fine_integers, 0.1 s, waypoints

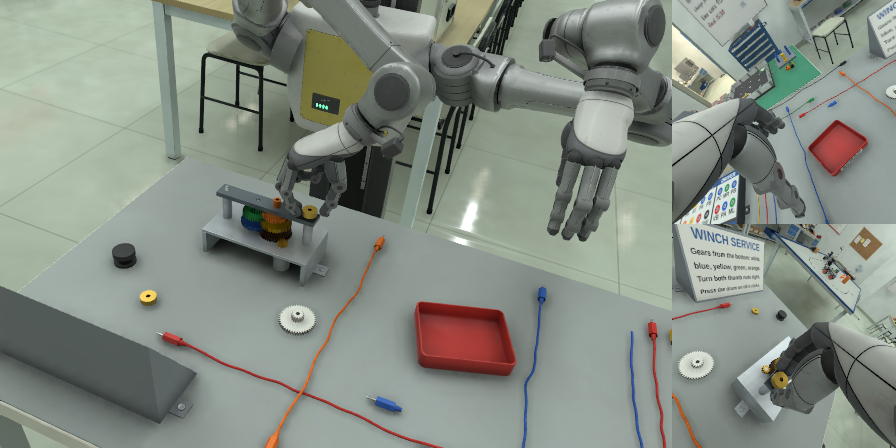R 596 66 126, 0 1 -100, 21 -98 -1, 28, tips 15 29 134, 25 73 135, 7 73 136, -11 43 71. L 601 413 245, 0 0 -100, -100 0 0, 104, tips 9 10 133, 25 -112 135, 6 -113 135, -11 -113 131. Camera 1286 244 648, -78 -15 -61, -27 96 11
59583,6621,12602,-31140,-3371,-43,2778,1497,2881,13424,2524,7264,13502,710,7293,13588,-1067,4330,7129,60084,41313,24534,22207,-22193,-18,10370,876,1001,13306,2488,-11244,13485,649,-11259,13531,-1133,-11323,13129

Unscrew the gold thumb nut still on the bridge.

59586,6543,12422,-31410,1695,34,2776,1439,2750,13443,2620,7284,13505,709,7217,13581,-1067,4311,7019,60154,41216,24562,22203,-22207,-9,10370,876,1001,13306,2487,-11244,13485,649,-11258,13531,-1133,-11323,13129
